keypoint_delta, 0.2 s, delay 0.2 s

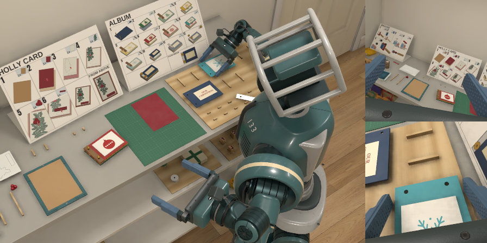R 129 1441 1574, -65 60 -46, -58 0 82, 100. L -15 961 655, -82 7 57, 57 -1 82, 110. Base. Camera 2287, 1 75 66, 100 -1 0

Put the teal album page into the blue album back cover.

R500500500491500513510500487 L500500500 B500500500
